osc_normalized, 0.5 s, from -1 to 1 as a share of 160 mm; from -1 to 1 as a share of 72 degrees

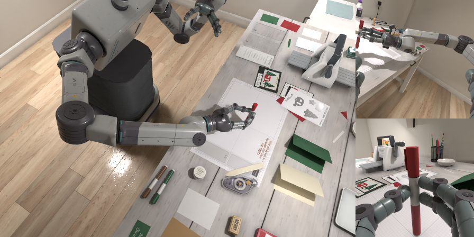R 845 -107 843, 68 73 -2, 73 -68 0, 8, tips 0 -13 145, 12 12 147, -12 12 147. L 519 125 956, 37 -93 -7, -85 -37 37, 126, tips 0 75 145, 12 -74 147, -12 -74 147. Camera 833 -644 1560, -25 45 -86, 87 50 1

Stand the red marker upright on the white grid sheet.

[0.000, -0.004, -0.055, 0.003, -0.005, 0.000, 1.00, 0.000, 0.000, 0.000, 0.000, 0.000, 0.000, 0.000, 0.000, 0.000, 0.000, -0.001, 0.000, 0.000, 0.000, 0.000, -1.00, 0.000, 0.000, 0.000, 0.000, 0.000, 0.000, 0.000, 0.000, 0.000]
